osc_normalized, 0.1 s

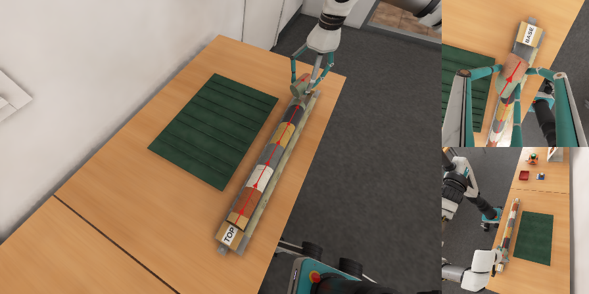R 393 -551 91, -3 2 -100, -93 36 3, 50, tips 0 -40 201, 22 18 200, -20 18 200. Base. Camera 445 49 584, 21 -46 -86, -92 -39 -1

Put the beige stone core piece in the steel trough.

[-0.027, -0.026, -0.017, 0.005, -0.001, 0.056, 0.60, 0.000, 0.000, 0.000, 0.000, 0.000, 0.000, 0.000, 0.000, 0.000, 0.000, 0.000, 0.000]
